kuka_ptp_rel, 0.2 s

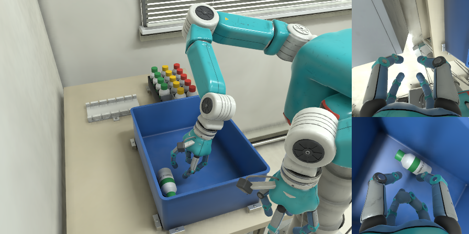R joints 100 51 -102 108 -107 66 21, 514 -185 84, 39 -11 -92, -44 -89 -8, 1, tips 0 -32 123, 25 0 123, 0 -17 79, -25 0 123. L joints 116 45 -100 89 -61 77 -15, 482 123 200, -1 1 -100, 27 -96 -1, 43, tips 0 28 123, 28 0 123, 0 -28 123, -28 0 123. Torso joints 388. Base. Camera 818 296 693, -40 -69 -60, -86 50 -1

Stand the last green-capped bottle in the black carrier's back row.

R: PTP_REL {A1 0.11, A2 -0.66, A3 -1.84, A4 1.62, A5 -5.69, A6 -0.13, A7 -2.65}
R: GRIP(1.4)
L: GRIP(42.3)
